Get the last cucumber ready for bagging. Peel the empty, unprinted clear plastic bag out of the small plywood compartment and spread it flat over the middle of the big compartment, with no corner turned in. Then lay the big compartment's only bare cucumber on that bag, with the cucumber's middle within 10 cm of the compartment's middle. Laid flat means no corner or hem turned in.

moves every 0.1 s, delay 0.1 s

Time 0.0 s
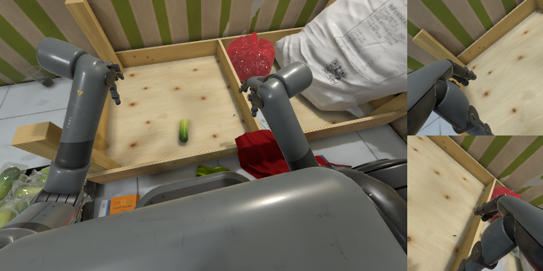C562 R544615351500600500477500597096t517487622i529606624m506607625r482607621e583612259 L423602357500600501523501403096t517513622i529394623m506393625r482393621e411603259

hold
R502501501500501500500t500506502i499494501m500494500r501494500
R504502503500503499500t500511502i499489501m500488500r501488500
R508504506500507499500t500511501i499489501m500488500r501488500
R513506508501511498500t500512500i499488500m500488500r501489500
R517507511501514497500t500510500i499489500m500488500r501489500
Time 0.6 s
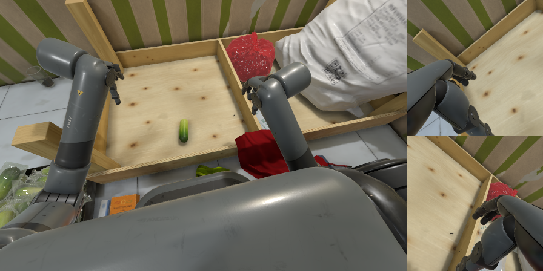C562 R547617353501600500485500599081t517498624i528595625m506596625r483595621e583612259 L423602357500600501523501403096t517513622i529394623m506393625r482393621e411603259

R520509514501516497500t500501500i500499500m500499500r501494500
R522510515501518497500t500512500i500494500m500496500r500495500
R522511515501518497500t500503500i500498500m500497500
R522510515501518497500r500498500
R522510515501518497500t500507500i500495500m500496500
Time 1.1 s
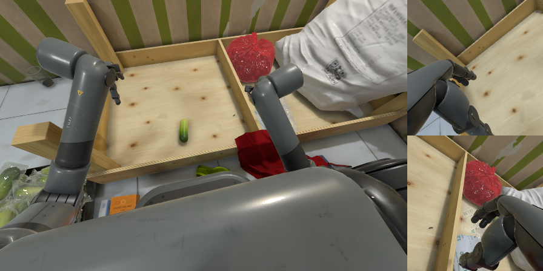C562 R558622361507600500516499599060t517509624i527585625m506587625r484586621e580613262 L423602357500600501523501403096t517513622i529394623m506393625r482393621e411603259

R522510514501518496500t501520498i499489499m500494499
R522510514501518496500t500504500i500497500m500498500
R521511512502518496500t500493500i500504500m500501500
R520511508502518496500
R519512504502518496500
